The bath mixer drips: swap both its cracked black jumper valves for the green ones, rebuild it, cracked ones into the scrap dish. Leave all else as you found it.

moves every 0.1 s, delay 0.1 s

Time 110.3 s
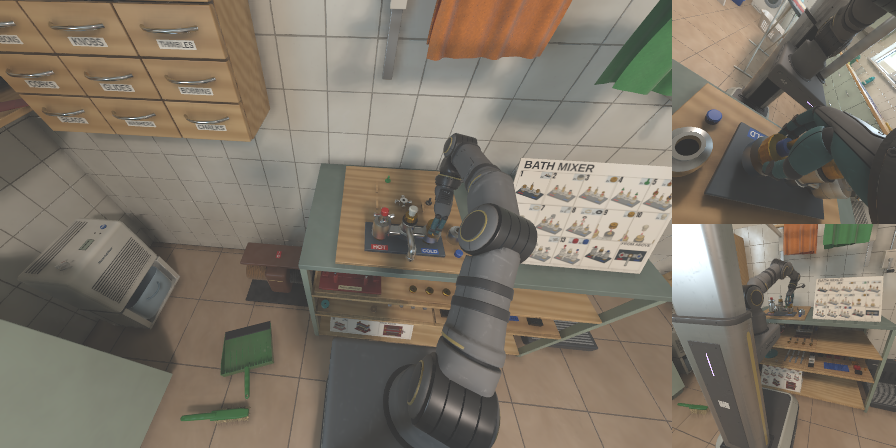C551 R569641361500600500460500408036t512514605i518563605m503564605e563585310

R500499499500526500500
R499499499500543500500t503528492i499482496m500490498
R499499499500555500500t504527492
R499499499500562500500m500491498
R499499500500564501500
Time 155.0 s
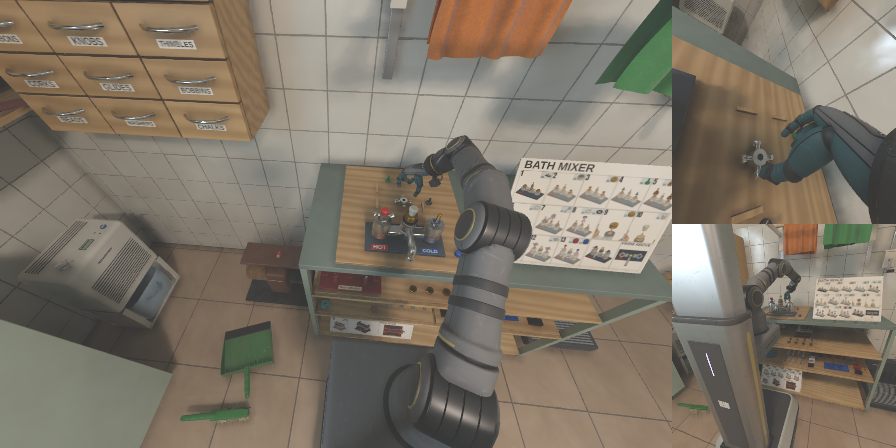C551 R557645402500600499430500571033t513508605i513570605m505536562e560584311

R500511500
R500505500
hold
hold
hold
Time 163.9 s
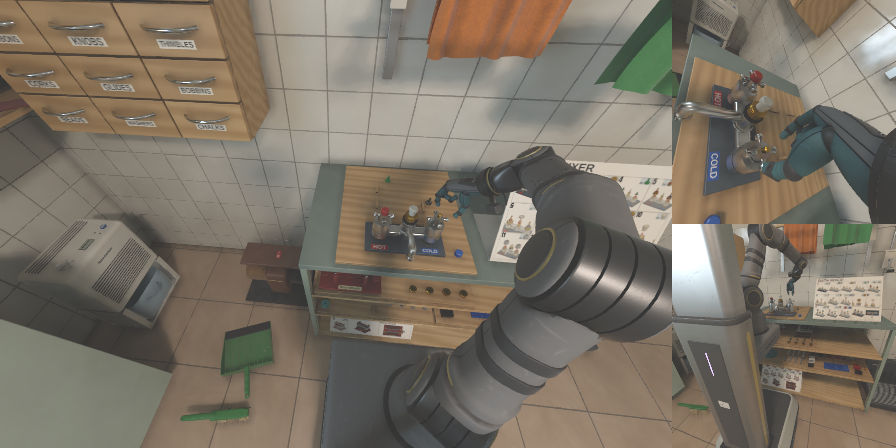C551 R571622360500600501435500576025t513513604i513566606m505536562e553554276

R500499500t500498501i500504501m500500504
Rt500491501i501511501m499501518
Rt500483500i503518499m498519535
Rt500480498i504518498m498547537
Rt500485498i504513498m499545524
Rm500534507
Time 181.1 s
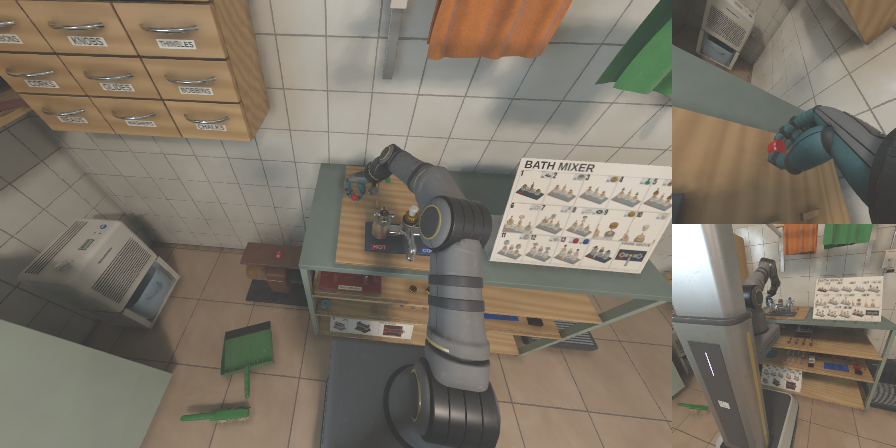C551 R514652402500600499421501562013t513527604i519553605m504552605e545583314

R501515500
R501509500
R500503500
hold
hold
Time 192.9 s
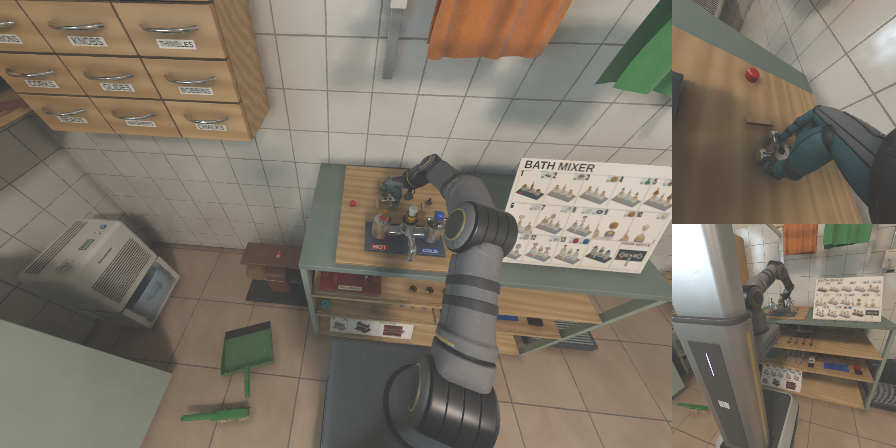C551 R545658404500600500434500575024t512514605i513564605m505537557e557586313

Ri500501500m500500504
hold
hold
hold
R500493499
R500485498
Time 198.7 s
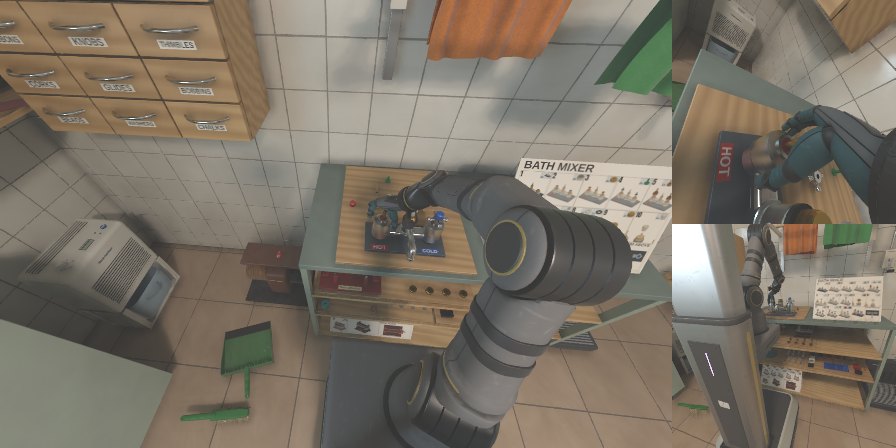C551 R531642366500600500427500569070t513498604i518580605m504581605e549555283

Rt500512500i500487500m500488500
R500500500500500500500t500511500i500494500m500489500
Rt500504500i500495500m500495500
Rt500503500i500497500m500500499
Rt501513499i500490499m500497499
Rt502524496i500484498m500493499
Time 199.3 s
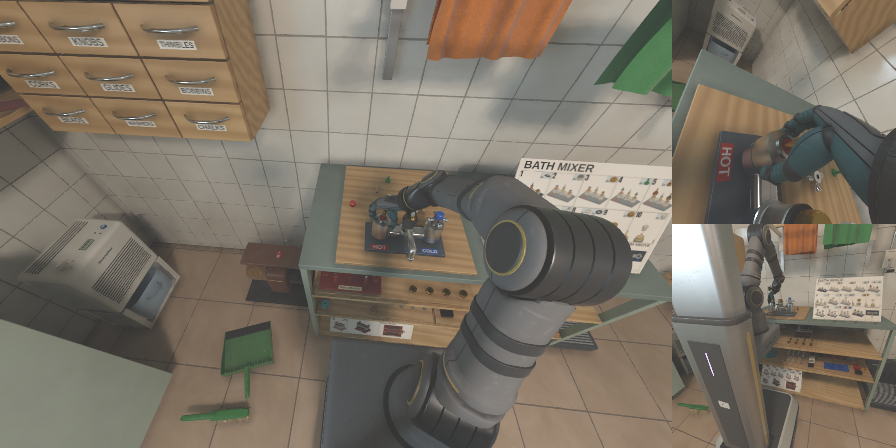C551 R531642366500600500427500568047t512509605i518568605m504569605e549555283

Rt502527495i500483497m500492499
R500498501t502528494i499481497m500491499
R500493501t502526495
R500486501t502523496i499484498m500493499
R501473500t502520497i500487498m500495499
R501462500t501516498i500489498m500496499
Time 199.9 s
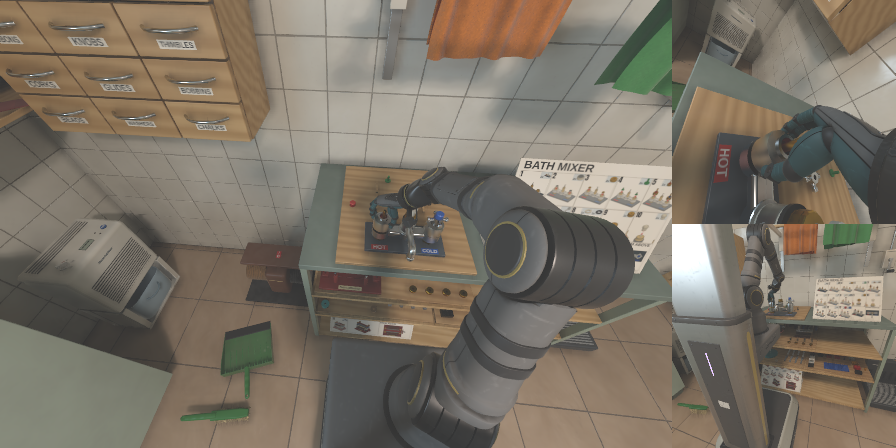C551 R531639366500600500427500568045t512509605i518567606m503567605e548555282

R500450501t501513499i500491499m500497500
R500445501500499500500t501511499i499492499
R498444503500498500500t501510499i499493499m501498499
R496450505t501513499i499491499m501497499
R491461510499498500500t501515498i500490499m500496499
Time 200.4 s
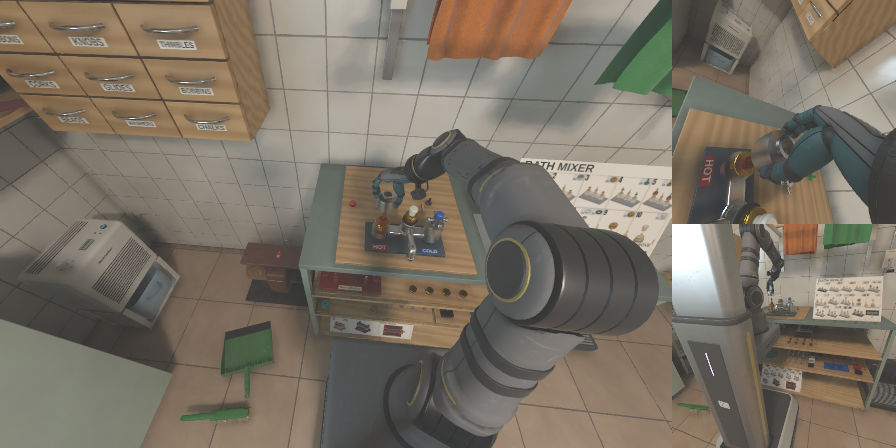C551 R531617366500600500426500567046t513509605i518567605m503567605e545552275

R486475515499498500500t501518497i500488498m500495499
R481496521500497500500t501519497
R477517525
R476536526500497500500t501517498
R476547526500497500500
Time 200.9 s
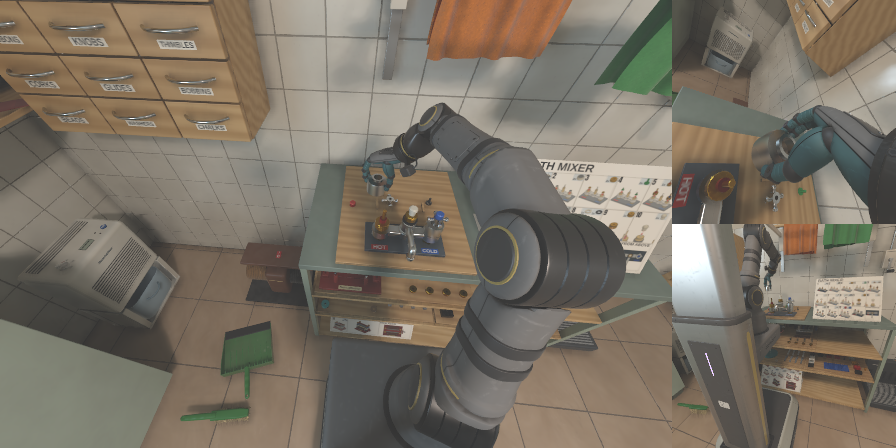C551 R523612375500600500424500565045t512510604i518567605m503567605e545554281

R478554524500497500500t501516498i499489499
R480556522501497500500
R483555518501497501500t501515498
R486552515501497501500
R489546511
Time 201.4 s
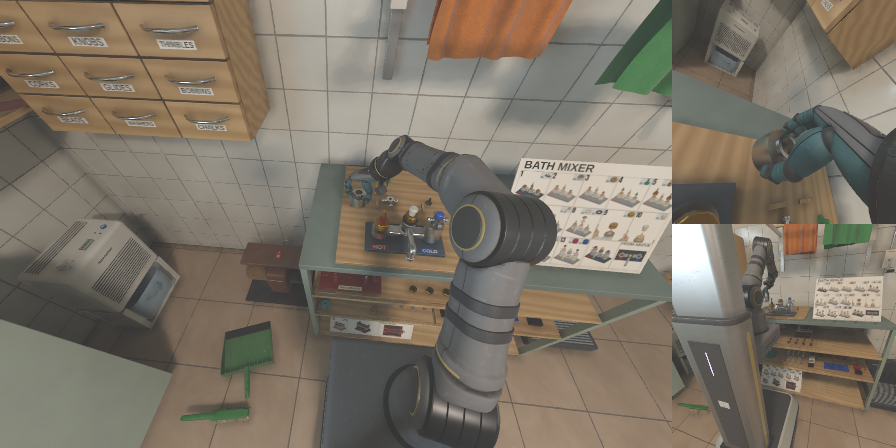C551 R514636384500600499421501561045t513509604i518568605m503567605e547563296

R491541509501498500500
R495534506501498500500
R498528504
R500520501500499500500
R500514500
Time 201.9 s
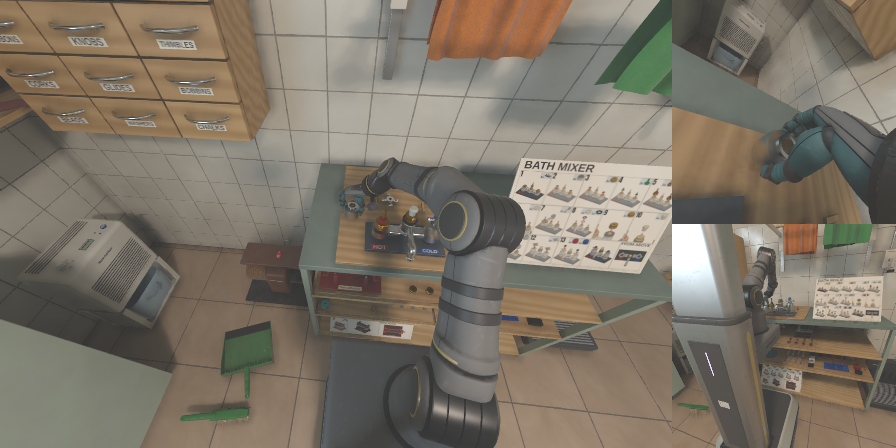C551 R511653388500600500419500558045t512509604i518567605m503567605e547571305

hold
R500503500
hold
hold
hold
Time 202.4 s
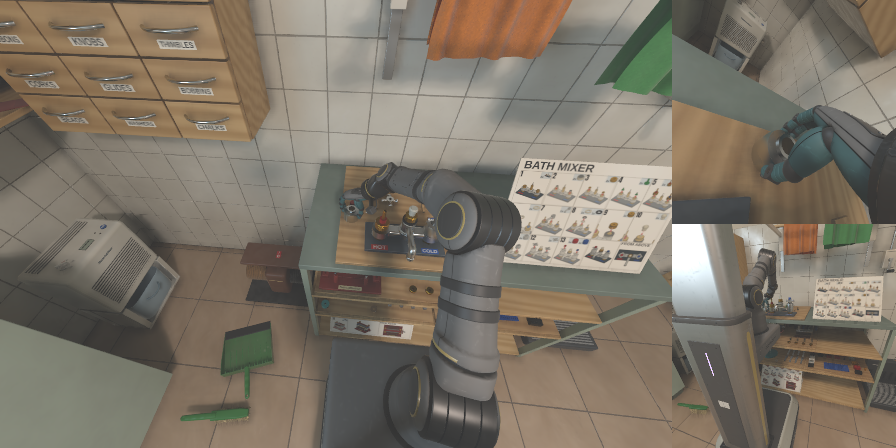C551 R510656388500600500419500558045t512509604i518567605m503567605e548573307

Rt501511499i500492499m500497499
Rt500504500i500497500m500499500
Rt500499500i500501500m500501500
Rt500499500i500501500m500501500
Rt500499500i500502500m500502500
Rt500498500i500502500m500503500
Rt500495500i500506500m500506500
Ri500506500m500506500
Rt500497500
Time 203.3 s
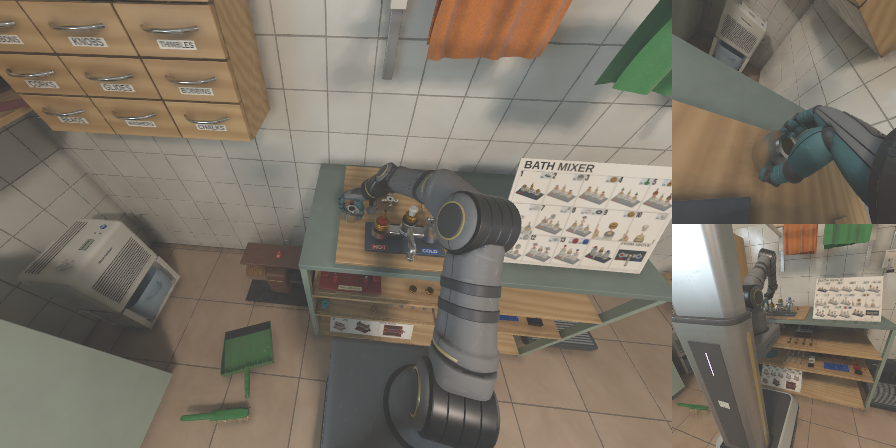C551 R510656388500600500419500558054t512505604i518571606m503571605e548573307

hold
hold
Rt500501500
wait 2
R501493500
R502486499500501500500t501508500i500496500m500497500
R504473496500502500500t500502500i500499500m500498500
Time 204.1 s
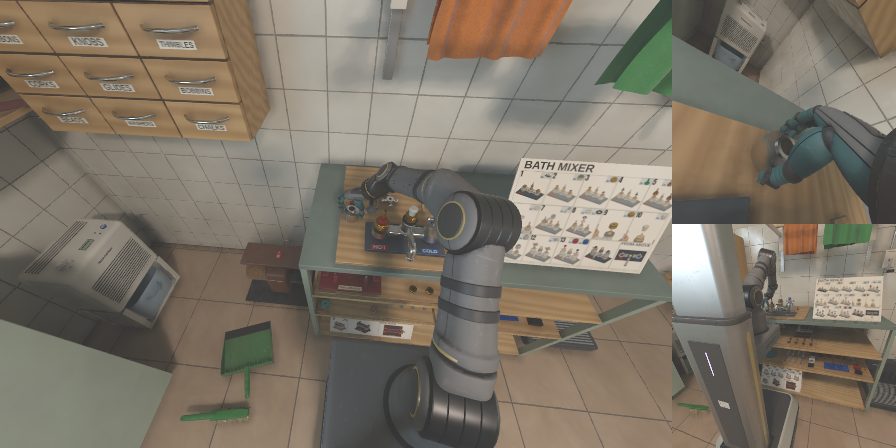C551 R510655388500600500419500558059t512503604i518575606m503575605e548573307

R507463493500503500500t500506500i500497500m500497500
R512452488500503500500t500499500i500499500m500499500
R517448482500504500500
R522446476500504500500
R527449472500504500500
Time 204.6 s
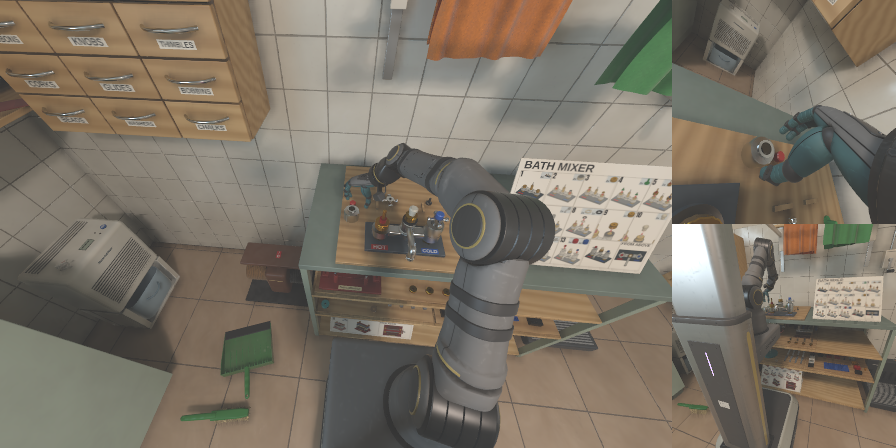C551 R515636383500600500422500562053t513507605i518573606m503573605e547564297

R530456469499504500500
R532467468499504500500
R529487470499503500500
R525507474499502500500
R517526482499502500500
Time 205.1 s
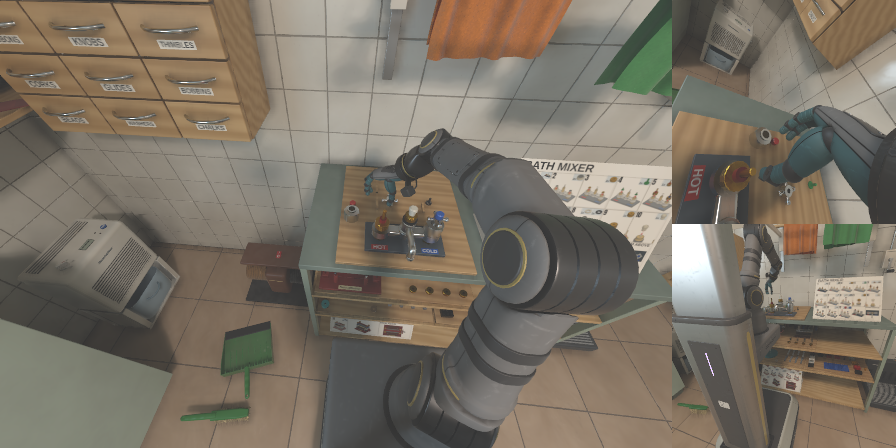C551 R528622369500600501426500567054t513506605i518573606m503573605e546554280

R510534490499502500500
R504531497
R501523499500501500500
R500512500
hold
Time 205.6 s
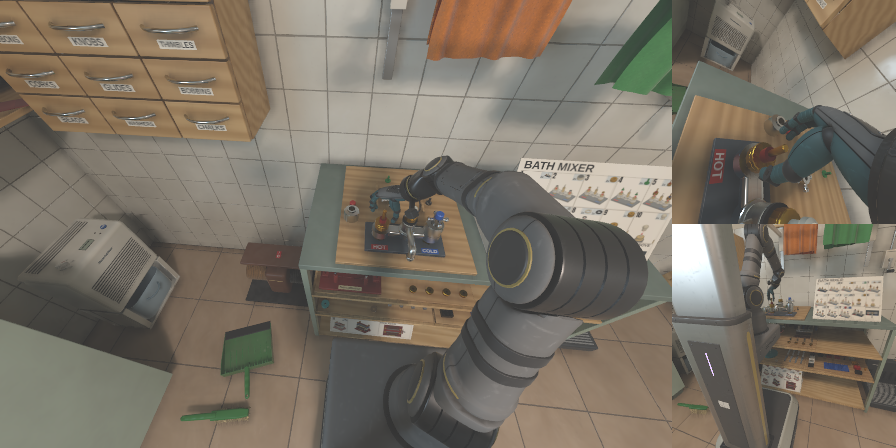C551 R531634366500600500427500569054t513506605i518573606m503573605e547554279

hold
R501500500
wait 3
R500505501500508500500
R500511501500516500500
R500516501500520500500
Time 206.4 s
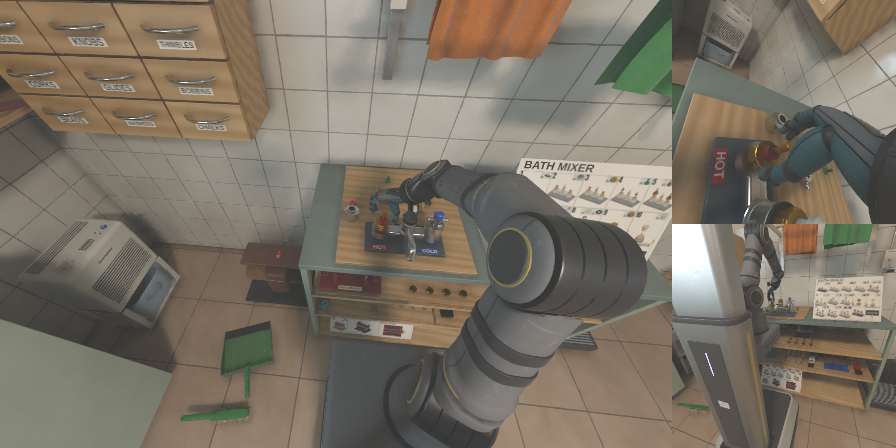C551 R531635366500600500431500572054t513506605i518573606m503573605e547554279

R501518500500517500500
R501515500500511500500
R501512500
hold
hold
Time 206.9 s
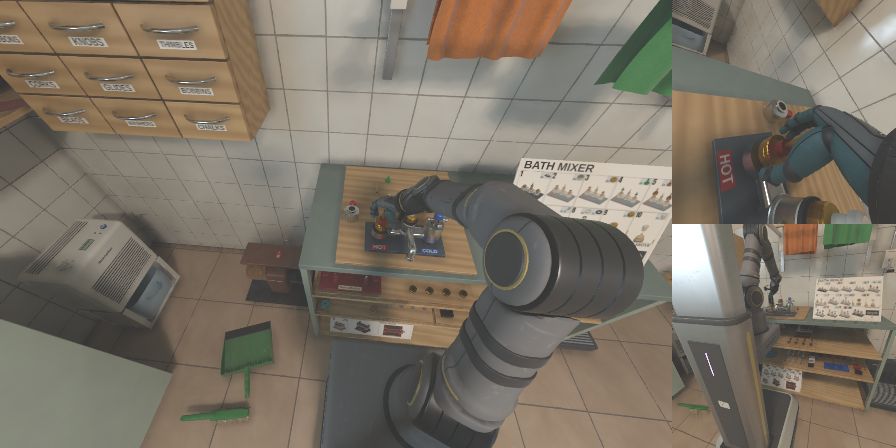C551 R531642366500600500446500584054t513506605i518573606m503573605e546554279

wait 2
Rt500505500i500495500m500494500
Rt500511500i500490500m500489500
Rt500511500i500489500m500488500
R500500501500499500500t500511500i500488500m500489500
Rt500502500i500499500m500501500
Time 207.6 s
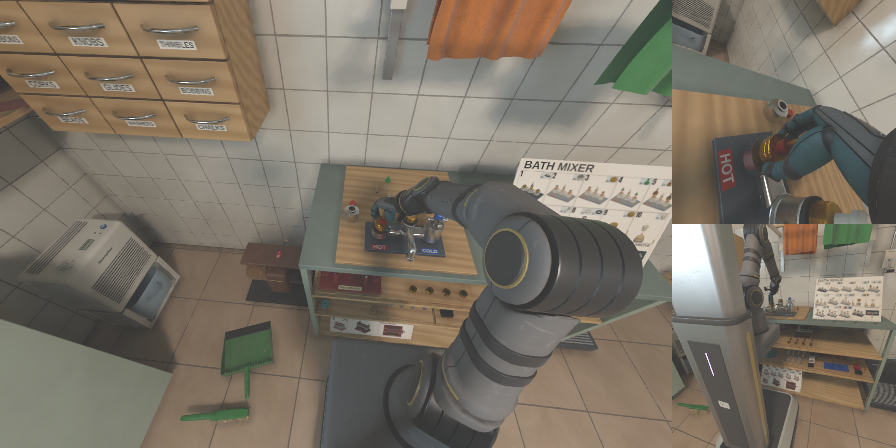C551 R531642366500600500446500584038t513513605i518564606m503563605e546554279

Rt501515497i499493498m500498499
R500500500500498500500t502528492i499485495m501495497
R500500500500495500500t503533489i499481494m501491497
R500500500500491500500
R500499501500488500500t503534488i500478493m500488497
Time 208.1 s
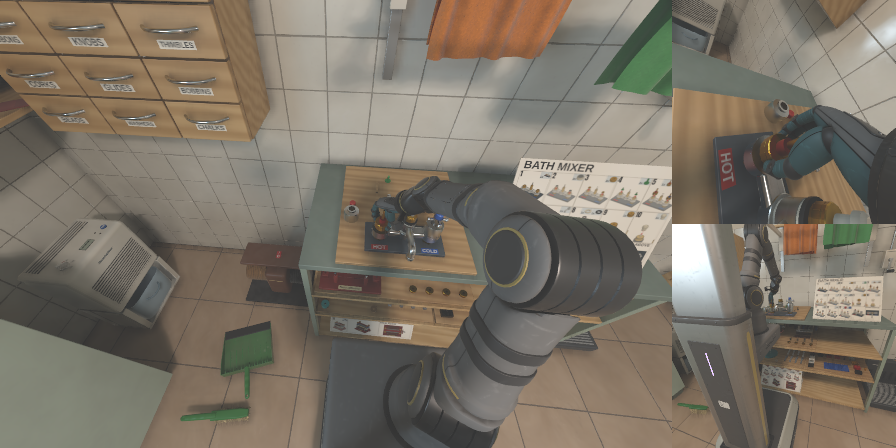C551 R531643366500600500444500583034t513515605i517562605m503562605e547554280

R500499501500485500500i500477493
R499499500500483500500
R499500499500481501500
R499500499500480501500t496534488
R499500499500480500500
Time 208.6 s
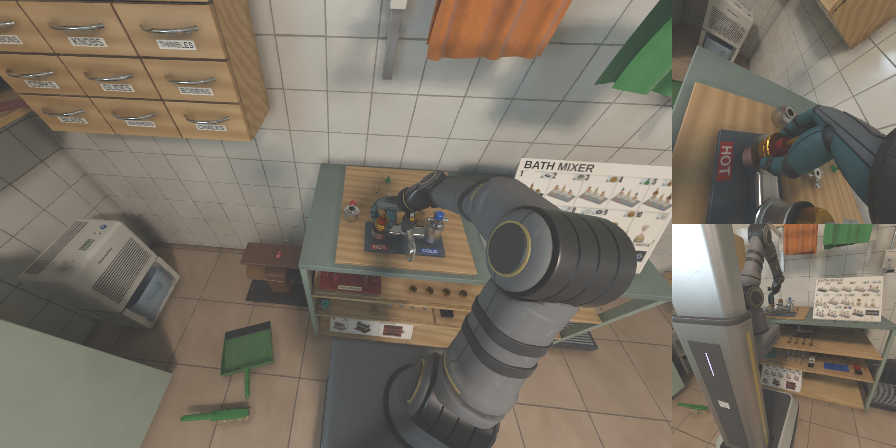C551 R531643366500600500427500568033t518516605i517562605m502560605e550556283

R499500499500480500500
R499500499500480500500t495534487
R499500499500482500500
R499500499500488500500
hold
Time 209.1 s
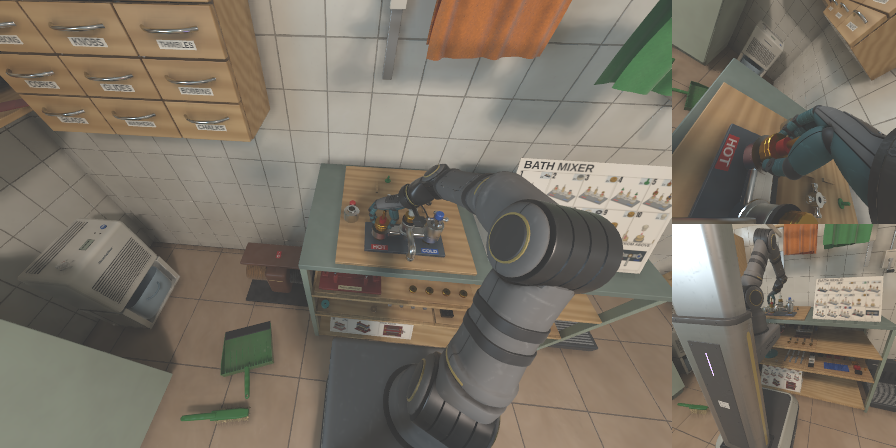C551 R531643366500600500410500544033t513515605i517562605m502561605e553559288

hold
hold
R501499501500488500500t503533489i499480494
R501499501500474500500t503531490i499481495m501490497
R501500501500459500500i499482495
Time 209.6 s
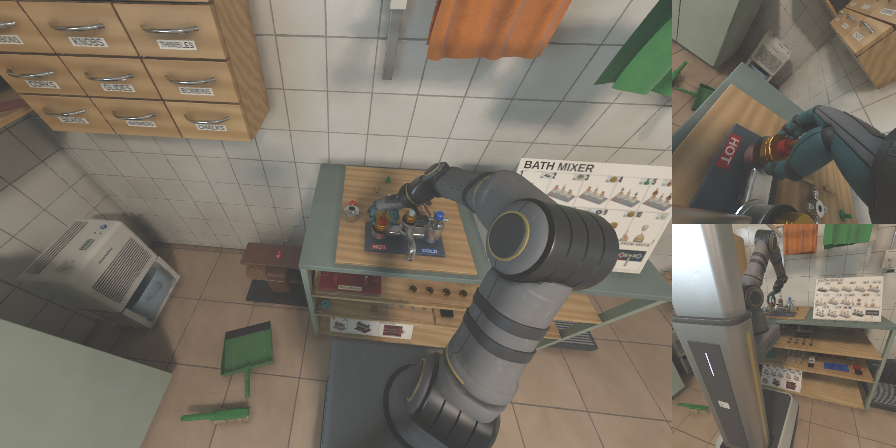C550 R531642365500600500407500537033t509515604i518561605m503561605e554560289

R501500500500450500500t504530491
R501500500500444500500
R501500500499442500500t503529491i500483495
R501500500499441500500
R501500500500441499500
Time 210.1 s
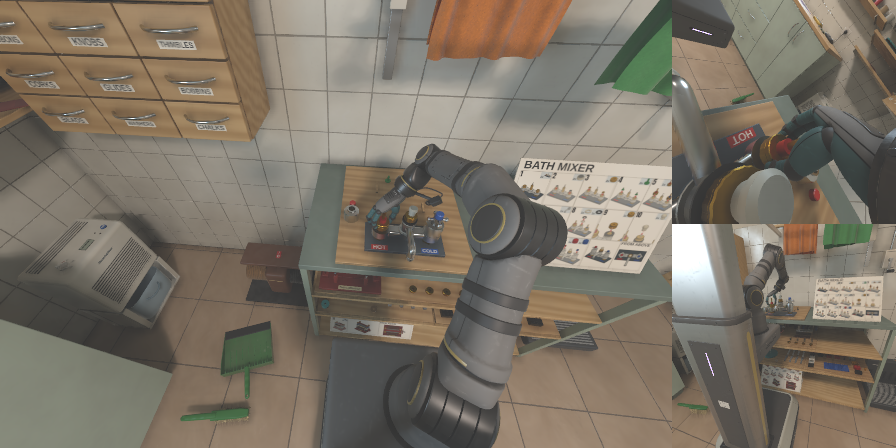C551 R531642365500600500407500463034t511515604i518561605m503561605e557572303

R501500500500442500500
R501500500500443500500
R501500500500450500500t504528492m500490497
R501500500500459499500
R500500500500475499500
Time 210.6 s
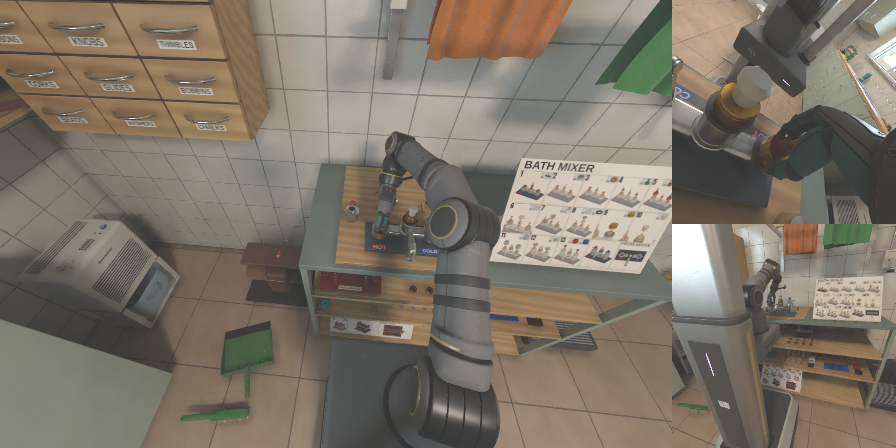C551 R532642365499600500469500405034t510515604i519561605m503561605e549585314

R500500500500488499500
hold
Rt504529491
hold
Rt503522495i499487497m501493498
R501499500t501508499i499496499m500498499
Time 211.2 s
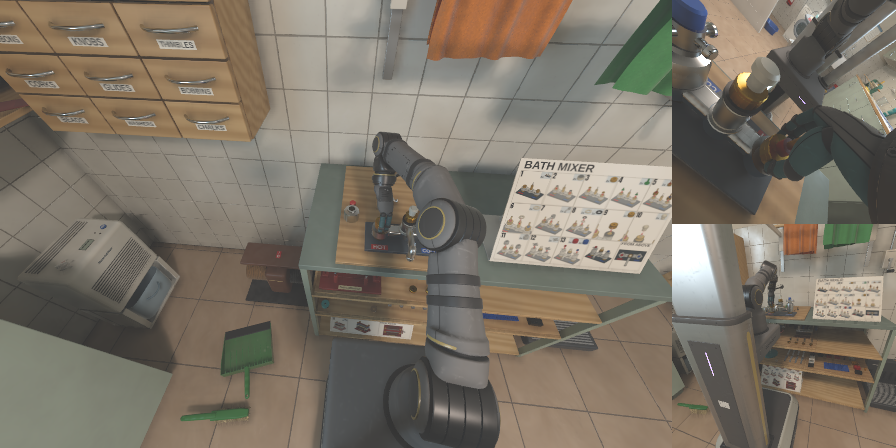C551 R532642365500600500491500400034t512515605i519561605m503561605e546586316

R501499500500502500500t500499500i500501500m500501500
R501499500500513500500t500499500i500501500
R500500499500527500500t500498500i500501500m500501500
R500500499500544500500t500498500i500502500m500502500
R500500499500556501500t501495500i500505500m500506500
R500499500500562501500i500506500m500506500
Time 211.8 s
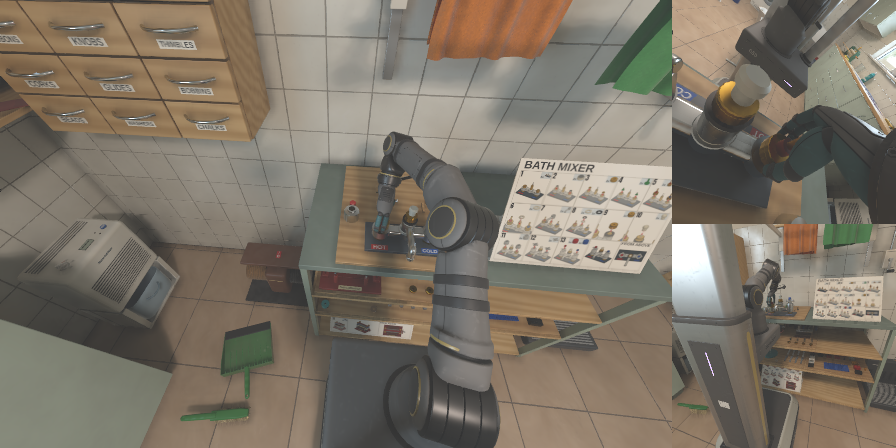C551 R532643365501600500455500411041t511511605i519564605m503564605e549584314

R500499500500564501500t501498500i499504500m500504500e519464468
R499499500500565501500t501500500
R500499500500565500500t501501500
R500499501500565500500
R500499501500565500500
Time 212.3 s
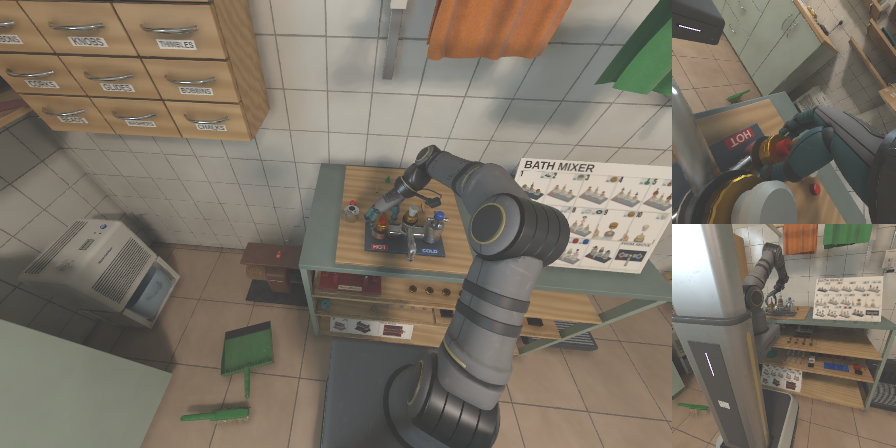C551 R531642365501600500401501488048t512509605i518569605m503569605e557569300

R501499501501565500500t500501500
R501499501501564500500
R501500501501564500500
R501500500500562500500
R502500500500553500500
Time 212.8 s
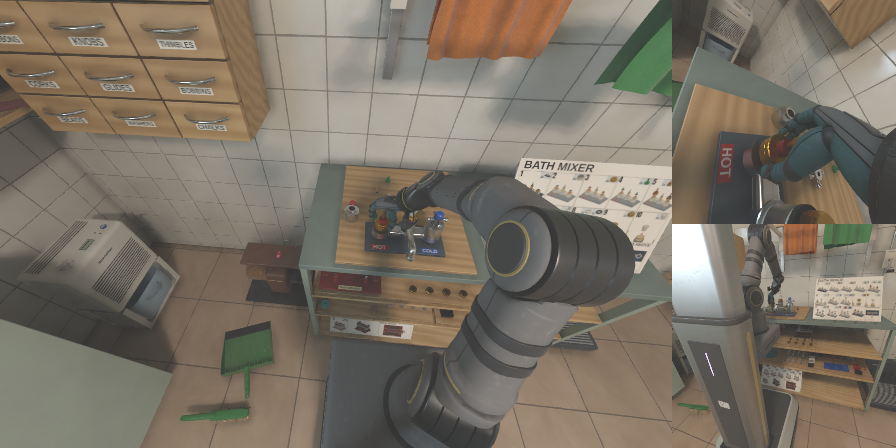C551 R531643366500600499437501578047t513509605i518569605m503569605e549555283

R501499501501541500500
R500499501501533500500
R500499501501530499500
R500499500500529500500
R500499501500530500500
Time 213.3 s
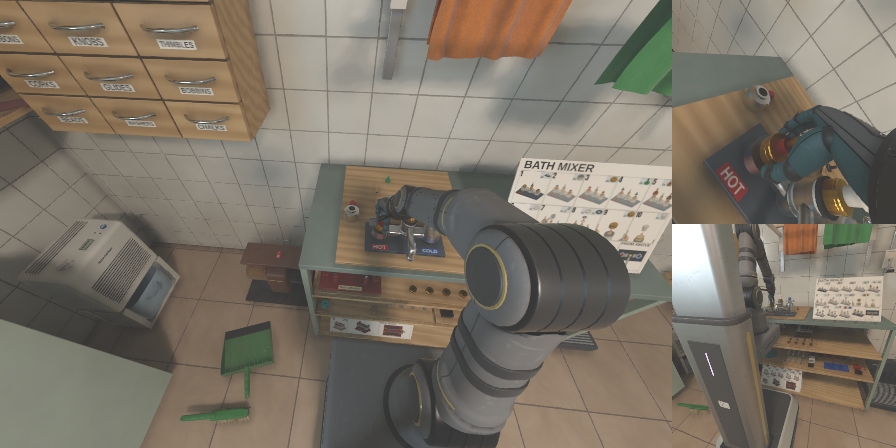C551 R531643366500600499493501600047t513509605i518569605m503569605e540552275

R501499501500531500500
R501499502500531499500
R502497502501537499500
R502493502501548499500
R502490501501559499500
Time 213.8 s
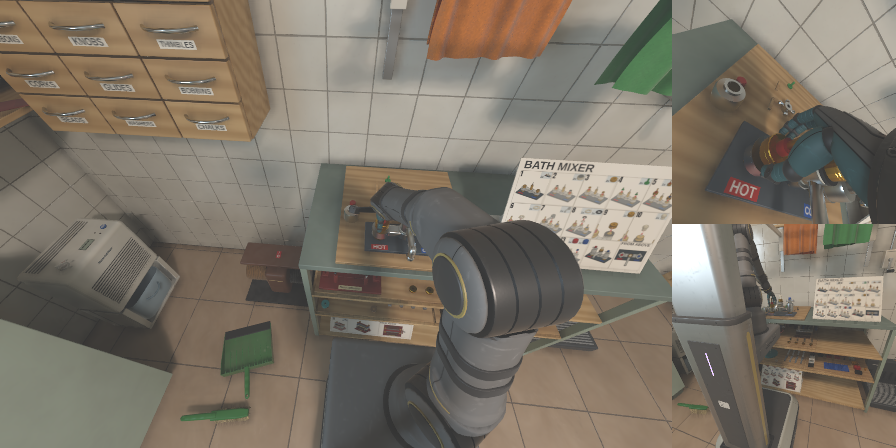C551 R532642366500600499542501591047t513509605i518569605m503569605e532552275

R502488501500564499500
R501490500500565500500
R501494499500565500500
R500498499499564500500
R500500499499564500500
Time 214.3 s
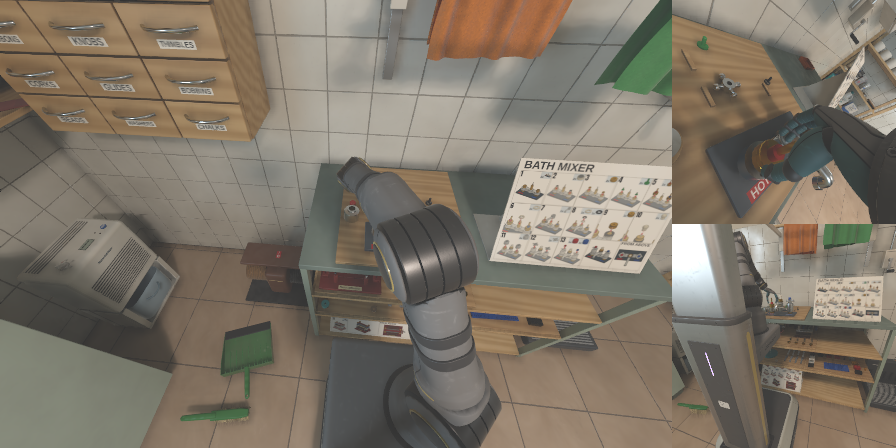C551 R532637366500600501599500516047t513509605i518569605m503569605e520559286

R500503499499564501500
R500506498499565501500
R500509498499565501500
R501511498499564501500
R501511499500559501500
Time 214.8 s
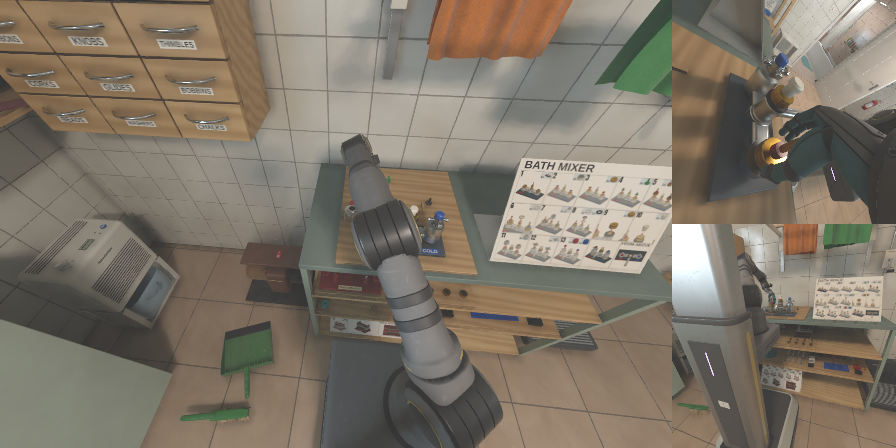C551 R532639366501600501566500425047t513509605i518569605m503569605e516576305

R501509499500551502500
R500506499500537502500
R501503499499520502500
hold
hold
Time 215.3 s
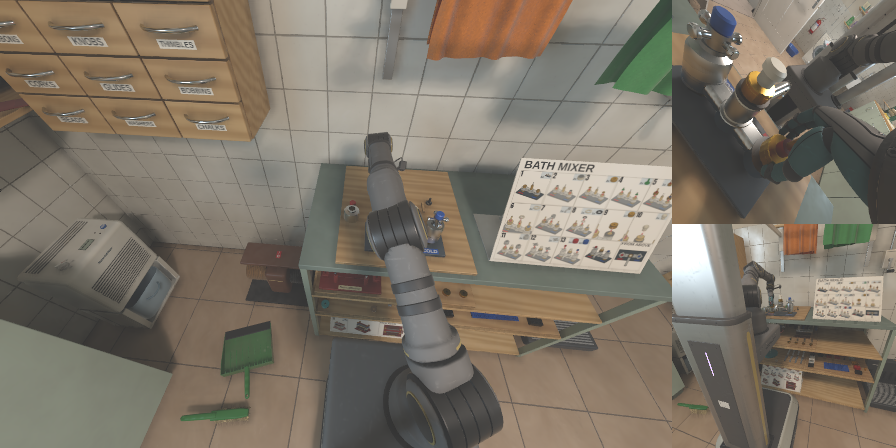C551 R532642365501600500512500401047t513509605i518569605m503569605e523586313

hold
hold
Rt500503500i500497500m500497500
Rt500508500i500492500m500491500
Rt500512500i500488500m500488500
R500500500500499500500t500501500i500497500m500498500
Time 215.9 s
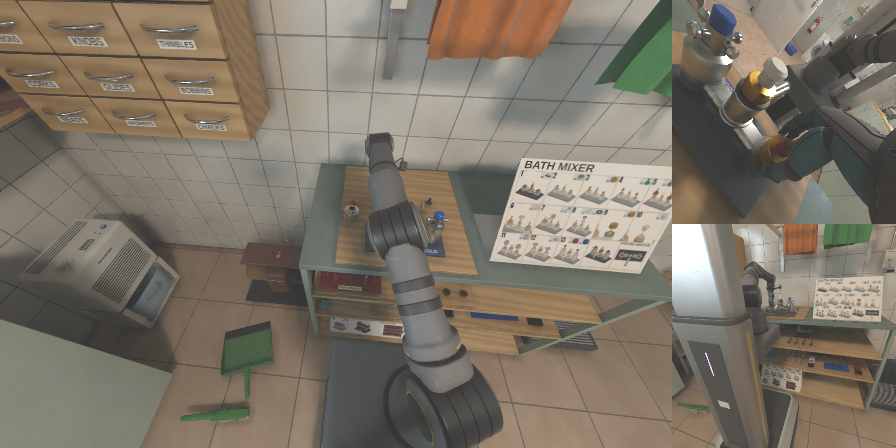C551 R532642365500600500512500401041t513512605i518566605m503566605e523586314

Rt501507499i500499499m500501499
R500500500500497500500t501518496i500493498m500498498
R501499500500487500500t502527492i499486496m500493497
R501499500500474500500t502525493
R501499500500457501500t501527492i499482496m501490498
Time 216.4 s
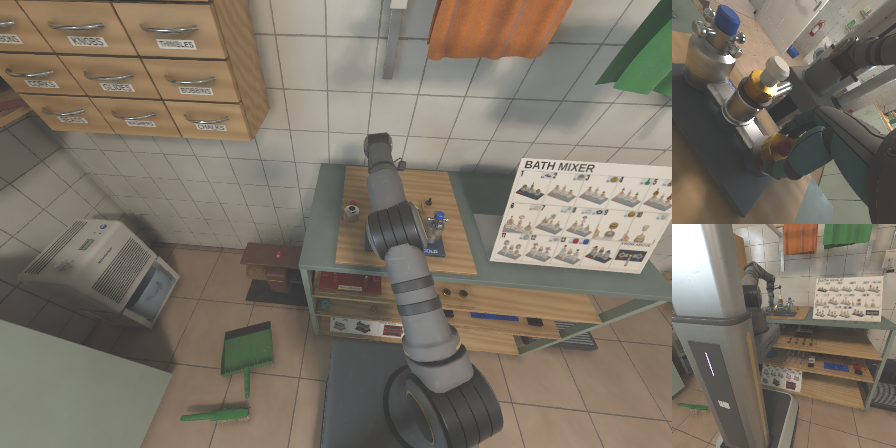C551 R532643365500600500517499401035t513515604i518562605m503563605e523586313

R501498500500445500500
R501498500500438500500
R501498500501436500500
R501498500500435500500
R501498500500434500500
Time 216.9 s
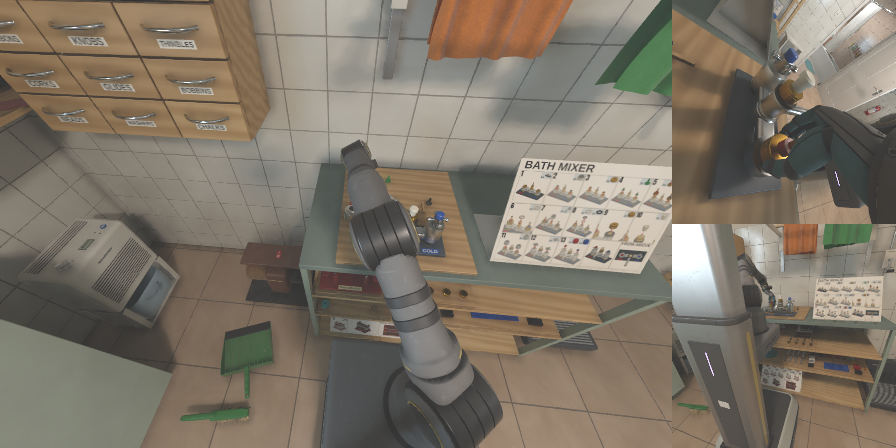C551 R532642366500600500582500443034t514515605i517562605m503562605e515575303

R500498501500435500500
R500498500500435500500
R500499500500435500500
R500499500500435501500
R500499500500435501500
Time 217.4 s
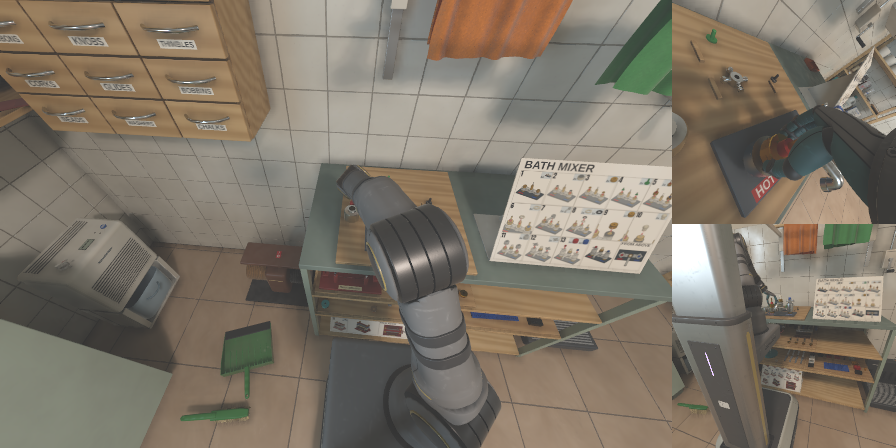C551 R532642366501600499592500539034t514515605i517561605m503561605e520559285

R500499500500437501500
R500499499500446501500
R500499499500457501500t499528492
R500499500500465501500
R501499500500468501500
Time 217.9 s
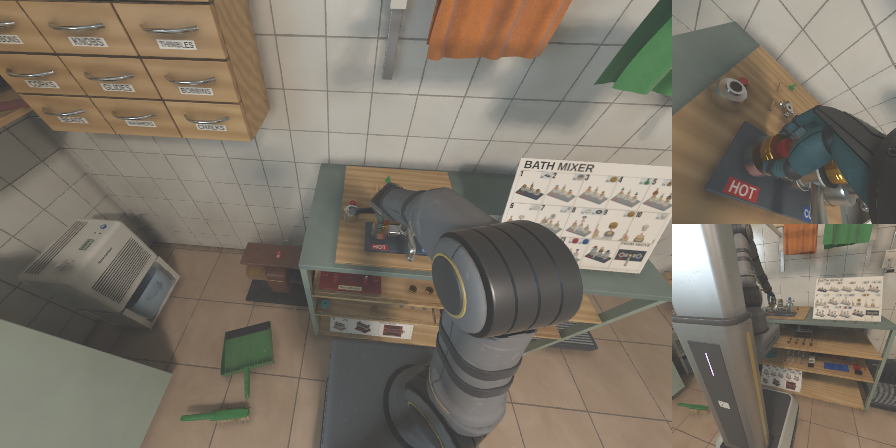C551 R531642366500600499528501596034t513515605i517562605m503562605e532552275

R501499500500469500500
R501499500500469500500e524501503
R501499500500469500500
R501499500500469501500
R501499500500461501500
